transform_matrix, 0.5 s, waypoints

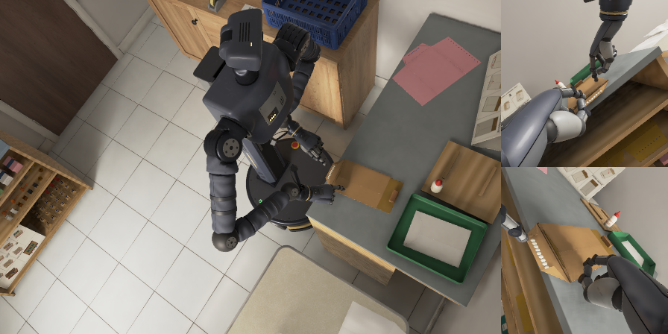R 359 -103 804, 14 11 -98, 78 60 17, 0, tips 33 78 94, 29 109 122, 6 40 64, -10 38 59, -22 37 55. L 233 25 798, 52 -10 -85, -83 16 -53, 0, tips 33 -78 94, 29 -110 121, 5 -40 64, -10 -38 59, -22 -38 54. Base. Camera 717 -478 2454, -40 18 -90, 81 53 -25
right matrix: -0.610 0.780 0.136 0.359 0.792 0.601 0.108 -0.103 0.002 0.174 -0.985 0.804; gripper: 0.000; thumb: 0.033 0.078 0.094; index: 0.029 0.109 0.122; middle: 0.006 0.040 0.064; ring: -0.010 0.038 0.059; little: -0.022 0.037 0.055
left matrix: -0.185 -0.833 0.522 0.233 -0.983 0.155 -0.100 0.025 0.003 -0.531 -0.847 0.798; gripper: 0.000; thumb: 0.033 -0.078 0.094; index: 0.029 -0.110 0.121; middle: 0.005 -0.040 0.064; ring: -0.010 -0.038 0.059; little: -0.022 -0.038 0.054
base: 0.000 0.000 0.000

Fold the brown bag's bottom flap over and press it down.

right matrix: -0.609 0.781 0.137 0.358 0.793 0.600 0.108 -0.104 0.003 0.175 -0.985 0.794; little: -0.021 0.037 0.056
left matrix: -0.165 -0.809 0.565 0.230 -0.986 0.134 -0.098 0.020 0.004 -0.573 -0.819 0.796; thumb: 0.033 -0.078 0.095; ring: -0.010 -0.037 0.059
